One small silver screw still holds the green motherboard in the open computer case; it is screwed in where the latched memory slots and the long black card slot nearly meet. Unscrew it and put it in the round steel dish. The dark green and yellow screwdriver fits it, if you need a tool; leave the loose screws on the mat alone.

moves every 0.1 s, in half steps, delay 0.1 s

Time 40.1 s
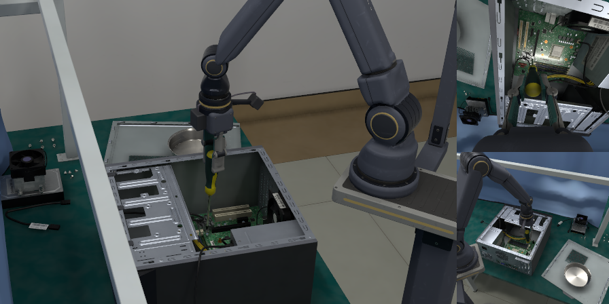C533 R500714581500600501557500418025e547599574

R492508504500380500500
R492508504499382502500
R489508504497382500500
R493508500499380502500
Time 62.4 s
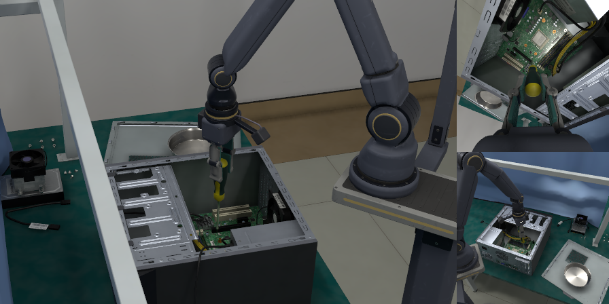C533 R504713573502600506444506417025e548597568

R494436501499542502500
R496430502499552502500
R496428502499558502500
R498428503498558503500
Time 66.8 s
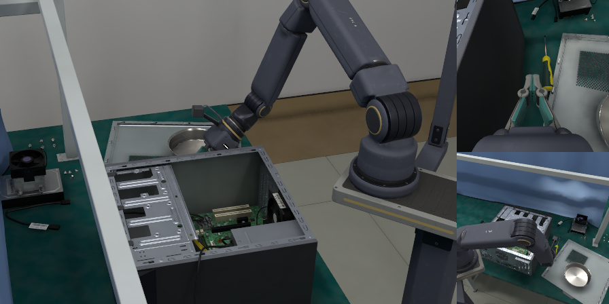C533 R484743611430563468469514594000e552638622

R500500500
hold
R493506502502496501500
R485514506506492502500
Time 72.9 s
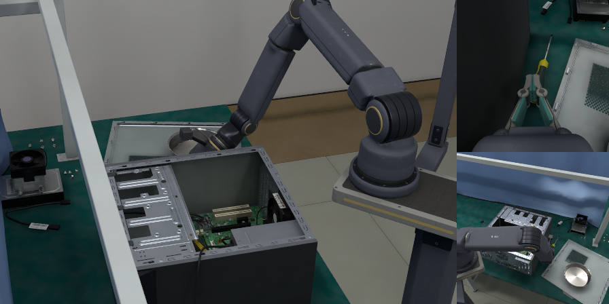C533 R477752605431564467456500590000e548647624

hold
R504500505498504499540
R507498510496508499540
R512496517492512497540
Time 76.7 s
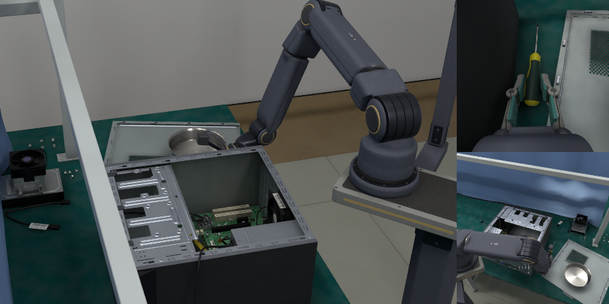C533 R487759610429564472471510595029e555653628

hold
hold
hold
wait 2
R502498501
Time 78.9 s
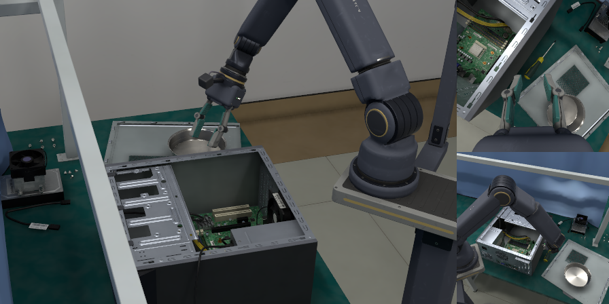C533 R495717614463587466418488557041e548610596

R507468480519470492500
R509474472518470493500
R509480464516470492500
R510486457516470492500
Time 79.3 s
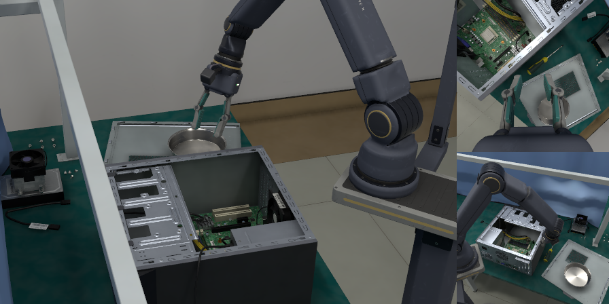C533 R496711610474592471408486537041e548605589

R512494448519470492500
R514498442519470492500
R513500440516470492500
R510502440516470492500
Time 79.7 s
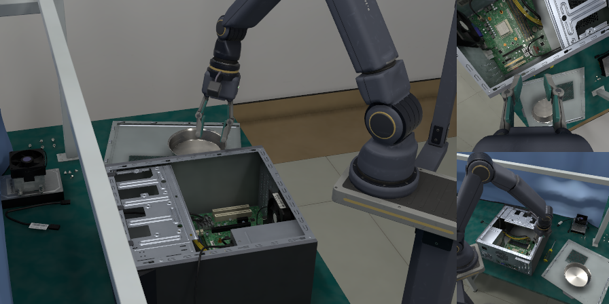C533 R499709598487597481401489511041e549599577

R510502440519470492500
R513502440519470492500
R512502441516470492500
R511502446515474494500
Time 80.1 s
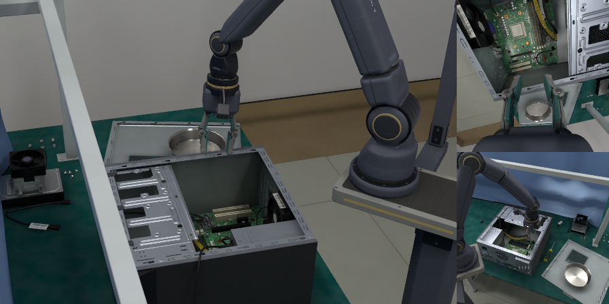C533 R502709584496600493401495487041e550597567

R507502460511480496500
R504500475508488496500
R501500488504494498500
hold
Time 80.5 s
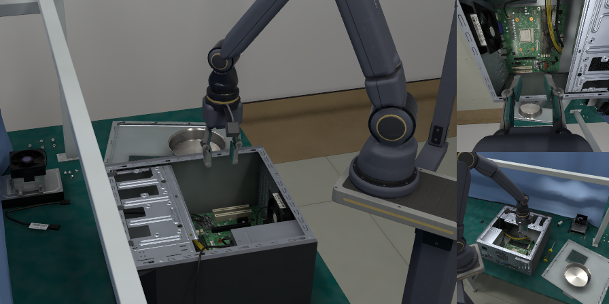C533 R503710576500600501404500473041e550596562

hold
R500514500498500499476
R500534500
R500560500
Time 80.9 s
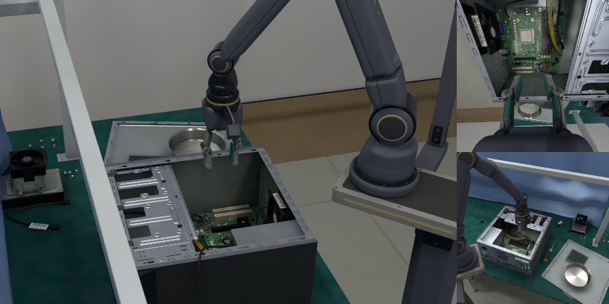C533 R504711576500600500404500473041e549596562

R503584500
R503596500
R500598500
R500596500
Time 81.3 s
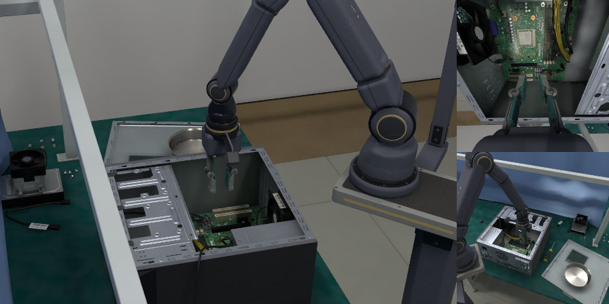C533 R504728576501600500404501473019e536604566

R500590500
R500574500
R500556500
R500536500
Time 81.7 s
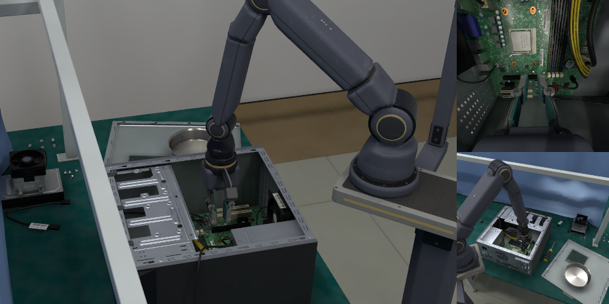C533 R504749577501600500404501473017e520621571

R501522498
R500510500
hold
hold
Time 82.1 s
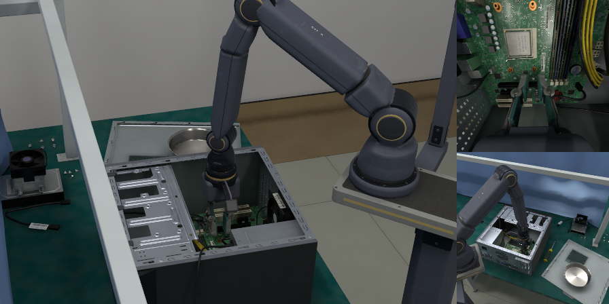C533 R504753576500600500404500473017e518623572

hold
R500502500
R500506500
R499510502
R499510502
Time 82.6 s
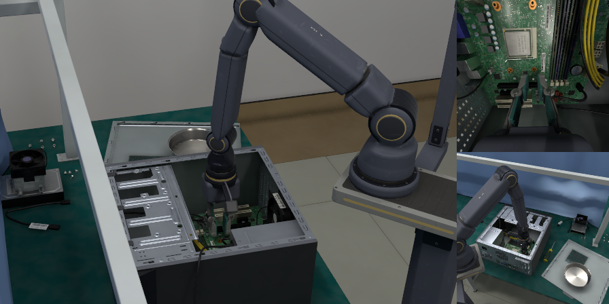C533 R504755577500600500404500473017e517624572

R500510500
R500510500
R500508500
hold
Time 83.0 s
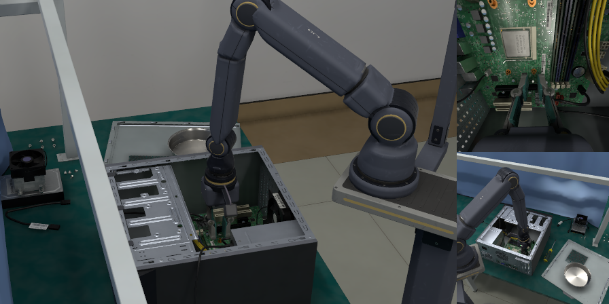C533 R504756577500600500404500473017e516626572

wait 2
R503502500
R503504500
hold
R502502501
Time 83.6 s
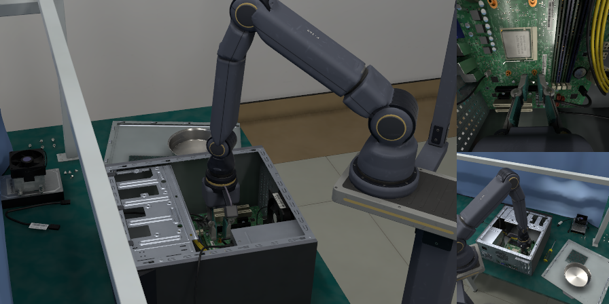C533 R504757577500600500404500473017e516626573

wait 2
R502502501500500500491
R502502501500500500491
R502502501500500500491
hold
R500502500500500500485
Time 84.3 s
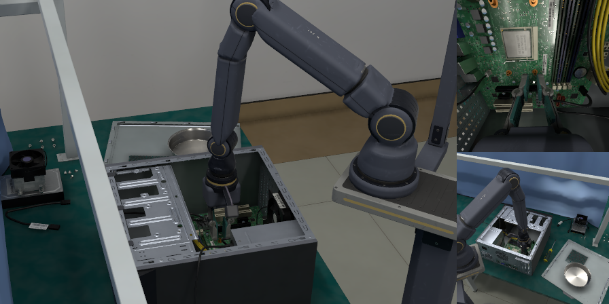C533 R504757577500600500404500473012e516626573

hold
hold
hold
hold
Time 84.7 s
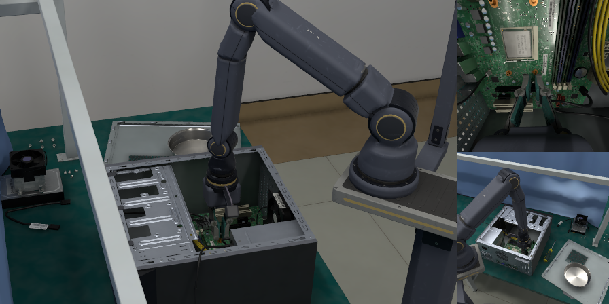C533 R504757577500600500404500473008e516627573

hold
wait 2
R500494500
R500486500
R500476500
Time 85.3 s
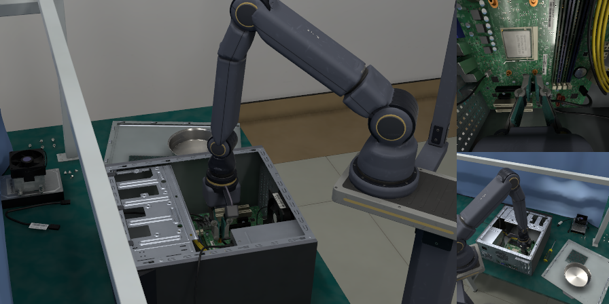C533 R504756577500600500404500473007e517625573

R500470500
R500472500
R500480500
hold
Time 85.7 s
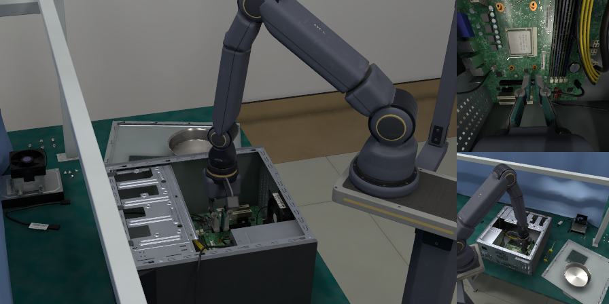C533 R504750577500600500404500473007e520620572

hold
hold
R500486500
R500466500
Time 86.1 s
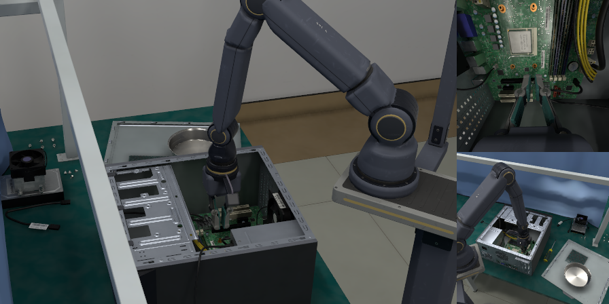C533 R504750577500600500404500473007e520620571

R500440500
R500418500
R500406500
R498400499
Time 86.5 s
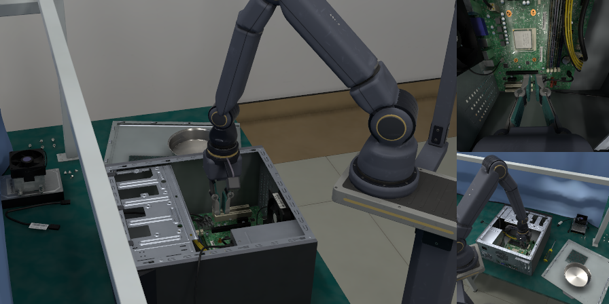C533 R504735577499600500404499473007e533607567

R499398502498502499500
R499404512497508500500
R493430535494524505500
R488460556487542510500
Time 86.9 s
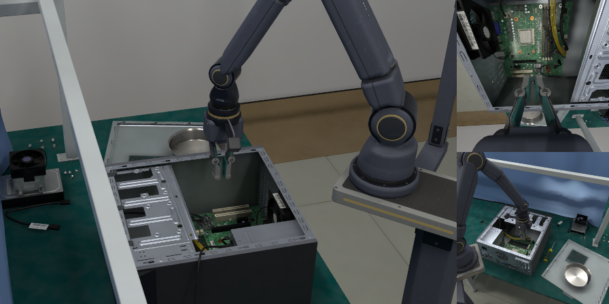C533 R504713579498600498403498478007e548597564

R486482568483550512500
R487496570485550514500
R487500570486550515500
R487500570486550515500
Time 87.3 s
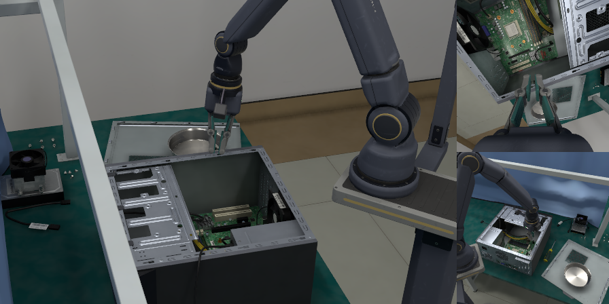C533 R501710591489599490401490510007e550598571

R487502570485550514500
R487502570485550514500e505516549
R486506572486550515500e507518550
R487512573486550515500
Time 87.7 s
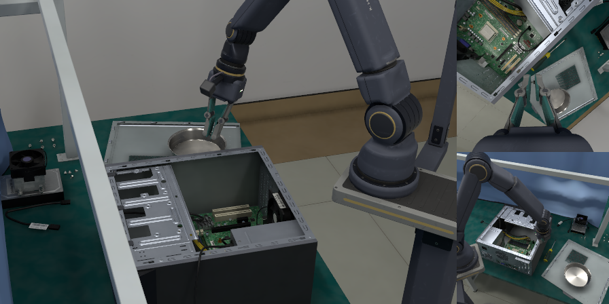C533 R498710609472595486416483552007e550602584

R488520576485550514500
R488526579485550514500
R489534580488550513500
R490542583488550513500
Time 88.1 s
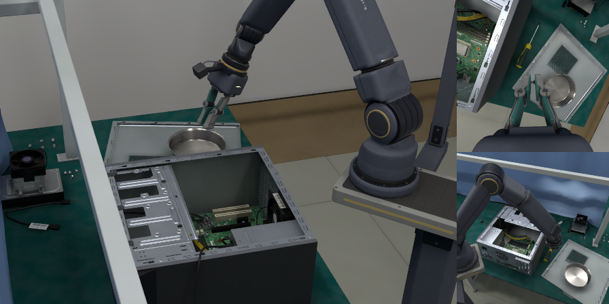C533 R495714624459590487440484578007e550607593

R490548583486550515500
R490552586486550515500
R490556586486550515500
R490556583486550515500
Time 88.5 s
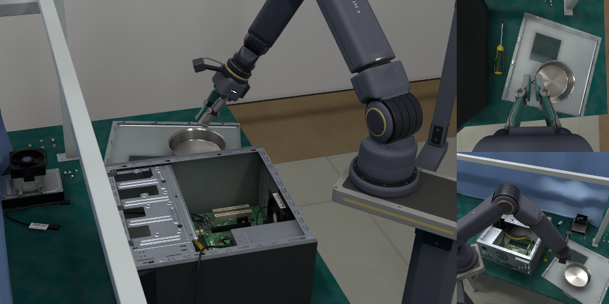C533 R493726645446584497480491598007e550621611

R489560577488546513500
R488564566490538510500
R484566541495522506500
R485564516499508502500
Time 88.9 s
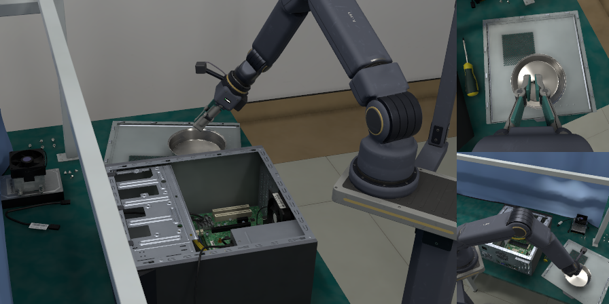C533 R490740660439579507511500599007e551637621

R488548503500502500500
R491530498
R496514499
hold
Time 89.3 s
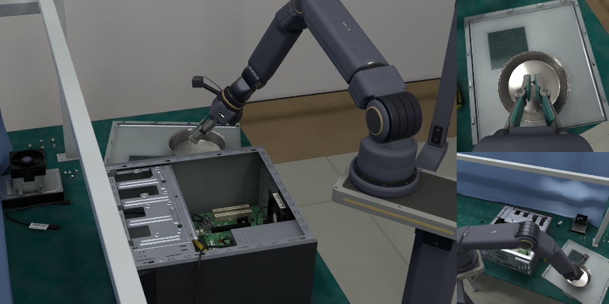C533 R488749661439579508513500599007e550643623

hold
hold
R498506499
R496512499
R494520501
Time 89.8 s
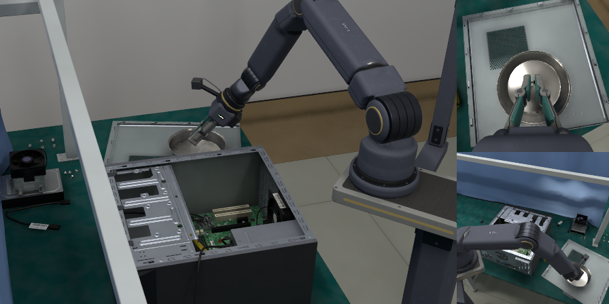C533 R488750661439579508513500599007e550644623

R493524502
R494522501
R497516500
R500510500
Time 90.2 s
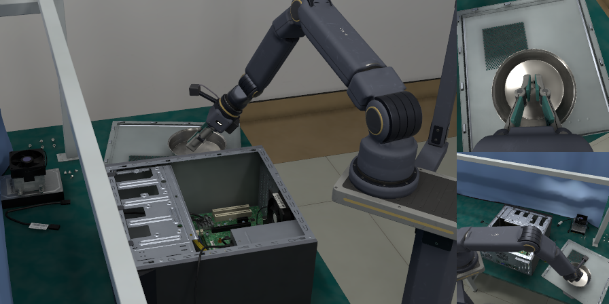C533 R486755661439579508513500599007e549649624

R500506500
hold
hold
hold
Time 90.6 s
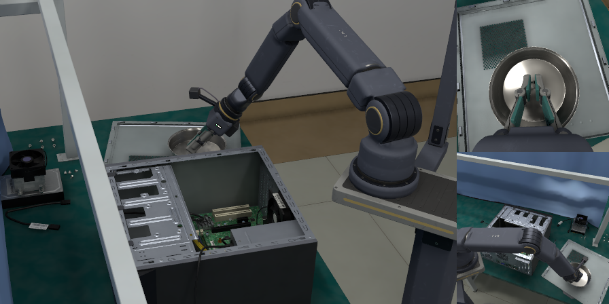C533 R487756661439579508513500599007e549649625

R500500500500500500522
hold
hold
hold
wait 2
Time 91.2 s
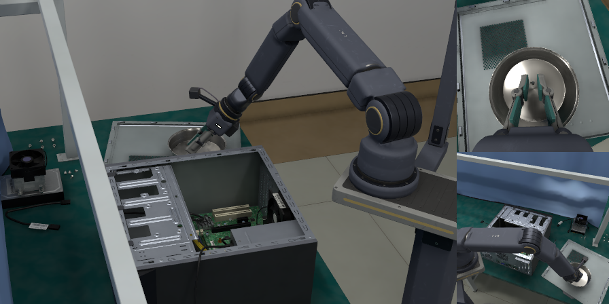C533 R486756661439579508513500599024e549649625

hold
hold
R501496498
R504486498
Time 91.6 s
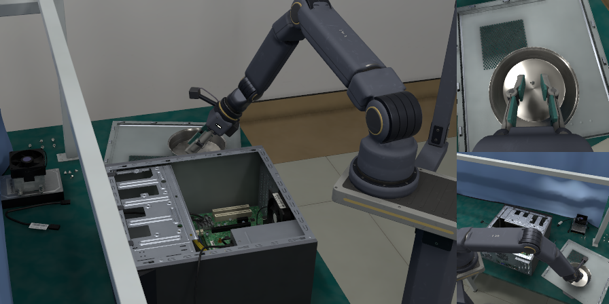C533 R487756661439579508513500599029e549649625

R510468500500500503500
R518450499501500506500
R525436497501500506500
R531428496501500508500
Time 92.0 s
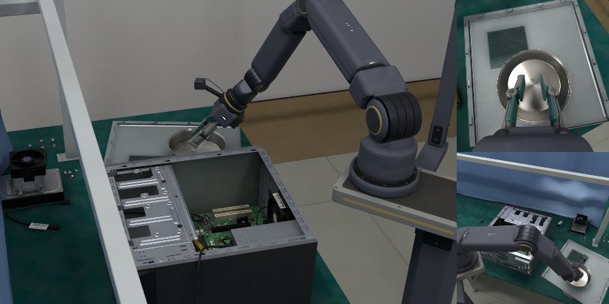C533 R490747661437577509513500599030e552643624

R536424495500500513500
R542422494502500514500
R540422493501500516500
R539426495501498516500
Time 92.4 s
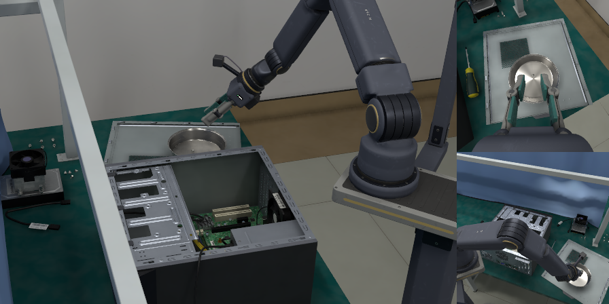C533 R499728660429570510514500599029e566627621

R534438495502498514500e527458478
R525458497501500508500e510470480
R512476497499500504500e504484488
Re502496497
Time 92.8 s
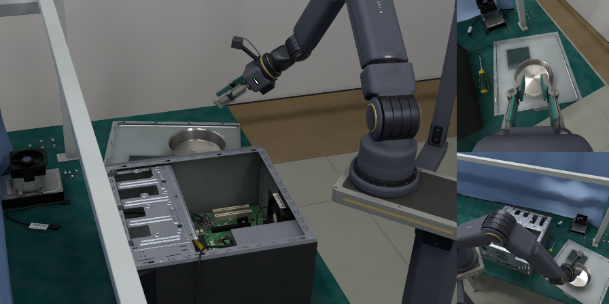C533 R504718659424565510514500599029e570620617

hold
hold
hold
hold
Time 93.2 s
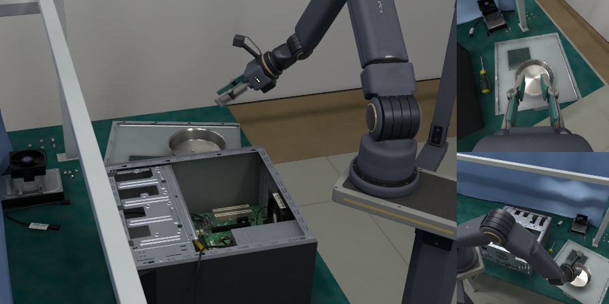C533 R504718659424565510513500599029e570620617

hold
hold
hold
hold
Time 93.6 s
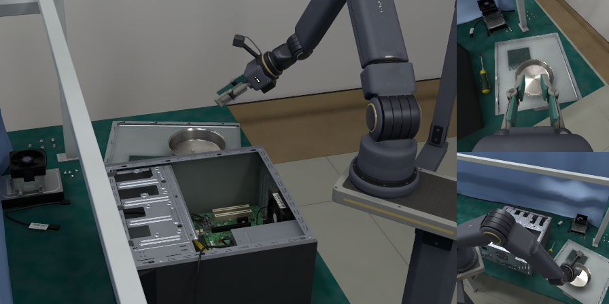C533 R504718659424565510513500599029e570620617

done
